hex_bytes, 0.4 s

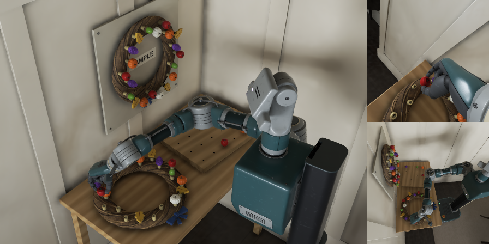R -287 1179 1089, -3 100 0, -94 -3 33, 16, tips 15 26 124, 15 68 125, 7 44 66, -10 41 59, -22 41 53. Base. Camera 1317, 0 62 78, 100 0 0

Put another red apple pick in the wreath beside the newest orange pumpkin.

7F57F39668018067E4FE1800800800800800800800800800800800800800800800800800800
